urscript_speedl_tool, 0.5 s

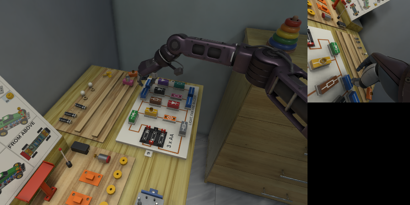R -21 460 575, -7 98 20, -99 -4 -16, 12, tips 13 22 105, 13 57 105, 5 37 62, -8 34 56, -18 33 50. Base. Camera 568, 1 70 72, 100 -2 0

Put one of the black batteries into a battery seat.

speedl(in_tool([-0.001, -0.001, 0.001, 0.00, 0.00, 0.00]), a=5)
rq_move(218)
set_thumb([0.000, 0.000, 0.000])
set_index([0.000, 0.000, 0.000])
set_middle([0.000, 0.000, 0.000])
set_ring([0.000, 0.000, 0.000])
set_little([0.000, 0.000, 0.000])
set_base([-0.012, -0.270, 0.616])
